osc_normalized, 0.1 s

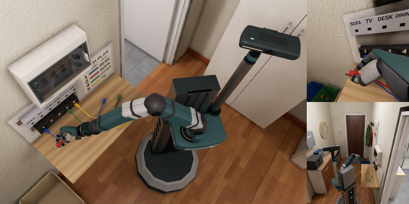R 21 -727 141, 48 -61 -63, -79 -62 0, 5, tips 15 31 124, 16 58 126, 7 44 65. Base. Camera 483 -438 1373, -46 18 -87, 18 98 11

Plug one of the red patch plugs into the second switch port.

[-0.032, 0.014, 0.001, 0.017, 0.012, -0.001, 1.00, 0.003, 0.022, -0.006, 0.003, -0.020, -0.007, 0.000, 0.000, 0.000, 0.000, 0.000, 0.000]
